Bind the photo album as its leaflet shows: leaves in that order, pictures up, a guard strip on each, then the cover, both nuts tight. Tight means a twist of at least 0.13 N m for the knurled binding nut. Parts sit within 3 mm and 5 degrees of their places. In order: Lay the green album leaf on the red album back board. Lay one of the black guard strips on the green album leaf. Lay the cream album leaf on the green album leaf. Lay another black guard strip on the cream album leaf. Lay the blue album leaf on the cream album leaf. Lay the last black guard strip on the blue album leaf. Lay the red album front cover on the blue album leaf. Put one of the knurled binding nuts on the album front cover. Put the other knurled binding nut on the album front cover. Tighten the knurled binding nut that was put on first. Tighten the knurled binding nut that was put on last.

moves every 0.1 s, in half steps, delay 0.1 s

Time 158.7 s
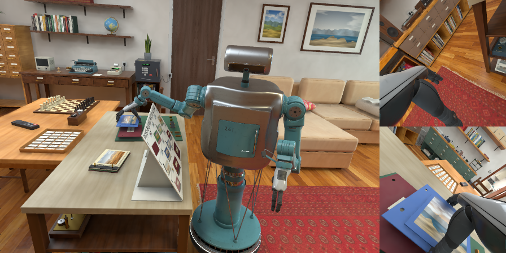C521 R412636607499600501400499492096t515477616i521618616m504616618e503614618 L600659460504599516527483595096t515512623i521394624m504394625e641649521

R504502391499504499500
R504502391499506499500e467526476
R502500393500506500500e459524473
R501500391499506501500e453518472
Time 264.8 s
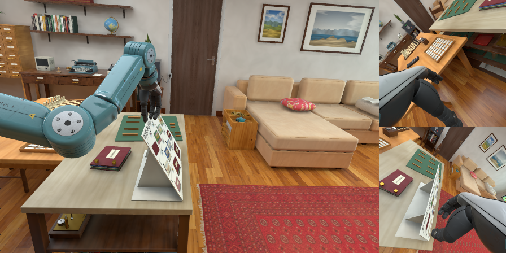C521 R470567441496599489535512593036t515521624i523572625m507572625e439554370 L270619463498599484485483402096t515512623i521394624m504394625e237608397

B511510479
B517514469
B523518459
B529521451
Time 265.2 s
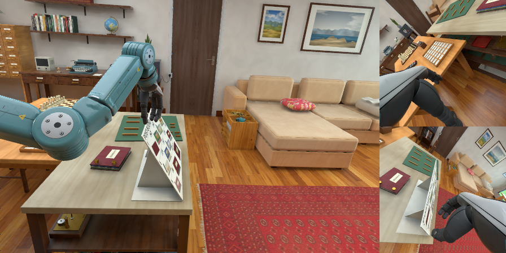C521 R471567435495599489542512590036t515521624i523572625m507572625e436554367 L273618472496599484478484404096t515512623i521394624m504394625e236608406

B533524443
B537527437
B540530431
B542531427
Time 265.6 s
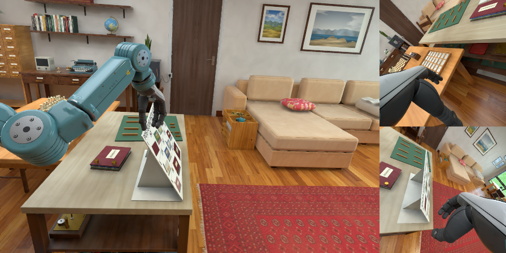C521 R473567421493599490557512581036t515521624i523572625m507572625e426554360 L285618493493599485461483409096t515512623i521394624m504394625e237608433

B544532424
B545532422
B546532422
B545532424
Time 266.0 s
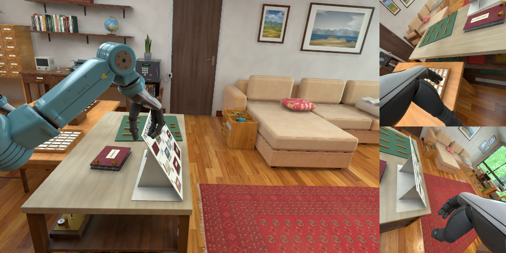C521 R471567399491599493577512563036t515521624i523572625m507572625e408554353 L308619518490599487438483423096t515512623i521394624m504394625e247608477

B543531426
B540529430
B537527436
B533525443
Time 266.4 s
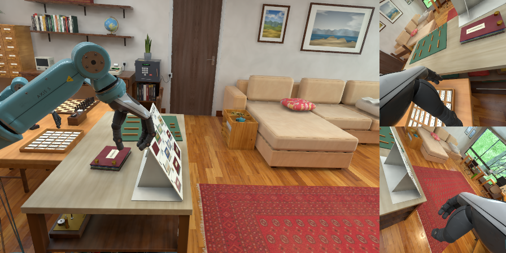C521 R466567385489599494588512547036t515521624i523572625m507572625e396554351 L329619533487599489425483436096t515512623i521394624m504394625e259608501

B528522450
B523518458
B518514467
B513510477
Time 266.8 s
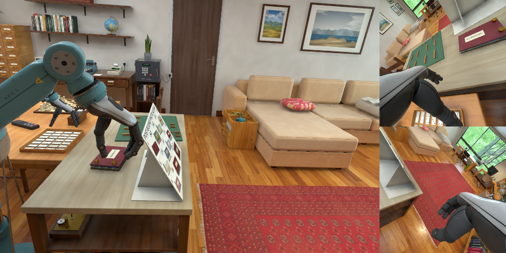C521 R460567374489599496593512534036t515521624i523572625m507572625e386554351 L347619541486599491416483448096t515512623i521394624m504394625e274608521

B507505488
hold
hold
hold
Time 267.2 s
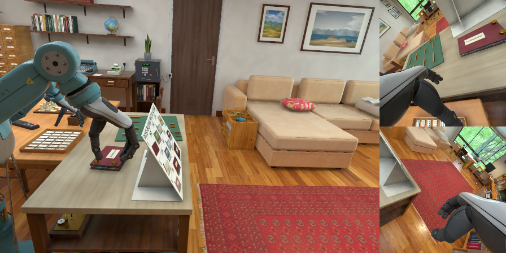C521 R459567372488599496594512531036t515521624i523572625m507572625e383554351 L351619542486599492415483451096t515512623i521394624m504394625e279608526

hold
hold
hold
hold
R494508514500498500500t501502500m500499500 L514502495499506499500t500496501i500505501m500505500e504496516
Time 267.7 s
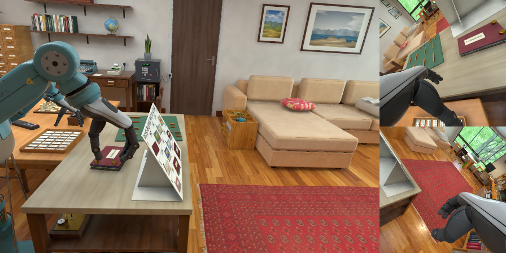C521 R458567372488599496594512531036t515521624i523572625m507572625e383554351 L351619542486599492415483451096t515512623i521394624m504394625e279608526

R486518532500496500500t501506499i500499500m500497499 L534506490496512496500t500490501i500510501m500511500e510492534
R475530555501492499500t500501500m500499500 L557510483490520492500t500489501i500512501m500512500e520488549
R467538571501490499500t500499500 L573516476488528492500t500487500i500512500m500512500e534488537
R461546582501488499500 L585516474488532490500t500488500i500511500m500512500e544488522
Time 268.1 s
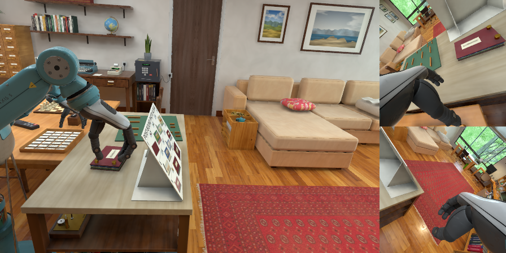C521 R456571378489599496594511534031t515525624i523571625m507570625e382558352 L358620540488599490410484458084t515503624i521405626m504404625e281607532

R459548586501486499500 L592516470486532488500t500496500i500502500m500502500e548484529
R458548587503486497500 L592516470485534487500t500485500i500509500m500506500e551482526
R459548589503488497500 L593518472485534487500t500499500i500500499m500501500e556482517
R459548589503488500500 L595518470485534487500t500488499i500508499m500506499e560474521
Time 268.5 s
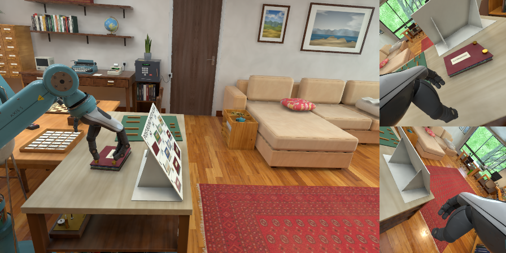C521 R446582398492600496590509543034t515523624i523571625m507571625e378571356 L379624533491598482402489485058t515488625i521416626m504414625e295603539

R459548586503486500500 L593518469485534487500t500503500i500499500m500501500e564466531
R459548586503486497500 L593516472485534487500e568460530
R459548589503486497500 L593516472485534487500t500506500e574452525
R459548589501486499500 L591516472486532488500e578444518
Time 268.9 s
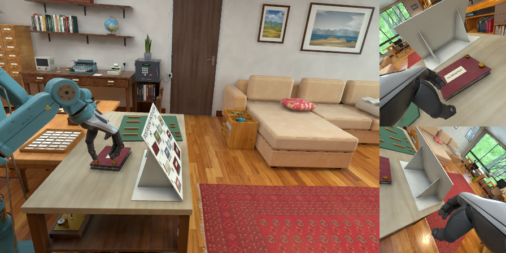C521 R438591414493600496586508550034t515523624i523571625m507571625e377576359 L396627528493596475400495508057t515488625i521417625m504416625e305597543

R461548587501488499500 L583516476489528488500e579446498
R458548587504488499500 L565512482491522490500
R458546587504486499500 L543506485493516493500
R458546587503486497500 L522502491496508496500
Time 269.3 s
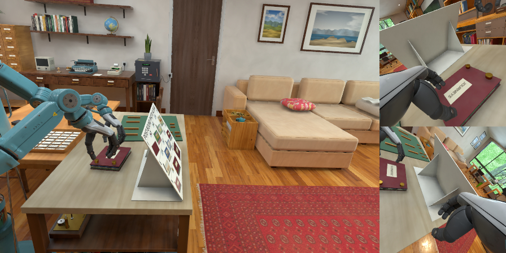C521 R430601433495600497581506558034t515523624i523571625m507571625e376583366 L413630523494594468404503528060t515491624i521416625m504416625e322586544

R459548589503488497500 L510500496
R459548589503488497500 L503502500
R459548586501486499500
R459546586501486499500
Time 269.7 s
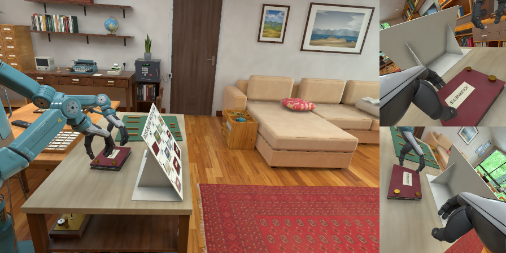C521 R421611452497600498575504566034t515523624i523571625m507571625e376591377 L416631521495594466405506531060t515491624i521416625m504416625e325584542

R458548587503486497500
R458548587503488497500
R458546587503488497500
R461544585503488497500
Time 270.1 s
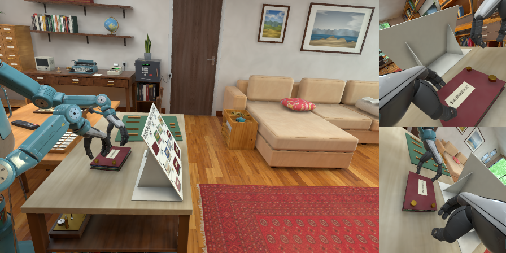C521 R412621470498600498568502573034t515523624i523571625m507571625e373598389 L416631521495594466405506531060t515491624i521416625m504416625e325584542

R464542576503488497500
R472532558501490499500
R481522539501494499500
R491512519
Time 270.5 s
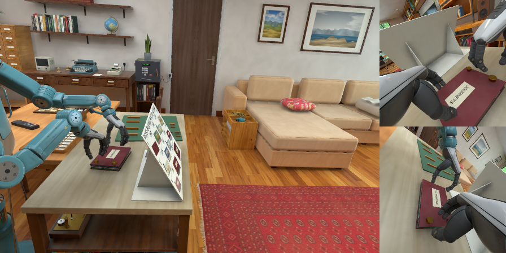C521 R405630486500600499562501578034t515523624i523571625m507571625e370602400 L416631521495594466405506531060t515491624i521416625m504416625e325584542

R495504507
hold
R500500500
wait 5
R501500499
hold
hold
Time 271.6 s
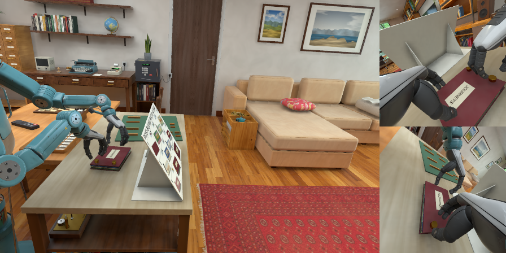C521 R403631488500600500562500579034t515523624i523571625m507571625e369602402 L416631521495594466405506531060t515491624i521416625m504416625e325584542

hold
R500500500500456500500 L499516501
R500500500500414500500t501508499i500497500m500496499 L497530500
R503500497500398500500t500501500i500499500m500498500e573452476 L499534499
R501500499500398503500t500504499i500498500m500497499 L499528499
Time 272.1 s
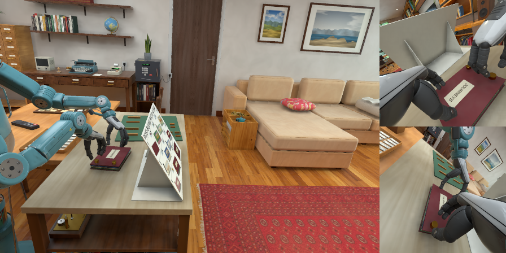C521 R403631488501600499536500593031t515524624i523570625m507570625e376598398 L415634522495594466405506531060t515491624i521416625m504416625e325584541

R500498500501396501500t501514497i499493499m499493498 L499524501
R501496501501396501500t500501500i500500501m500499500 L499522501
R501498501501396501500t500507498i500496499m500497499
R501498501500396503500t499492502i501502501m500504502 L497514500
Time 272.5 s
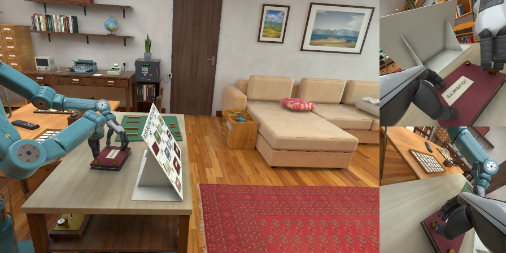C521 R403631488501600499463501593017t516534622i523566625m506564624e389589401 L416638522495594466405506531061t516491624i521416625m504416625e326584540

R501500501500396503500m500503501 Lt498499500
R501498501500396500500
R500498503500398500500i500501500 Lt498498500
R500500503500398500500 Lt497498500
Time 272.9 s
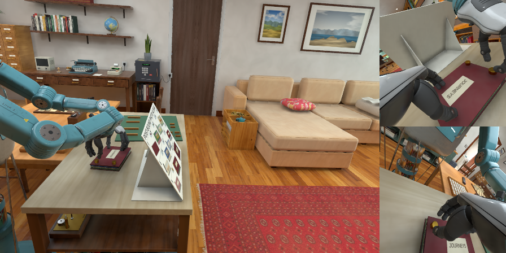C521 R403631488500600500409500542026t515527624i524568626m506568625e396580419 L416638522495594466405506531061t516492624i521416625m504416625e326584540

R499500501499396501500e508438595
R501502501499402499500e506434584
R506512500499440499500 Lm499500500
R501524499499478499500 Lt496497501
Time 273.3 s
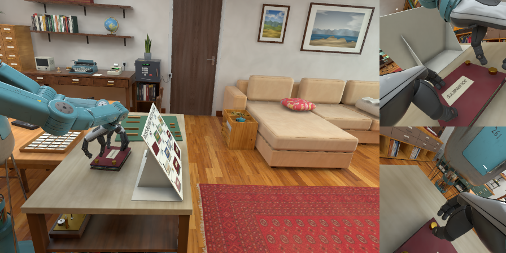C521 R403631488500600500404500470028t515526624i524568626m506568625e397569438 L416638522495594466405506531061t516492624i521416625m504416625e326584540

R500532500
R501530501
R501524501500500500500 Lt496497500
R500516500 Lt498498500i500502500m500501500
